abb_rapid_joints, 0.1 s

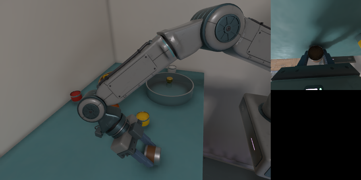R joints -24 60 13 65 6 95 25, 479 314 886, -66 -9 -74, 14 -99 0, 48. Torso joints 501. Base. Camera 402 565 1294, 34 -76 -55, -92 -38 -5
MoveAbsJ [-23.7,59.7,13.4,64.6,5.9,94.7,25.0], vmax, fine, tool0;
g_MoveTo 48.4;
Set_torso [500.7];
Set_base [0.0,0.0,0.0];

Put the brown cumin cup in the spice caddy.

MoveAbsJ [-23.6,57.3,13.4,65.0,5.8,95.7,25.5], vmax, fine, tool0;
g_MoveTo 38.4;
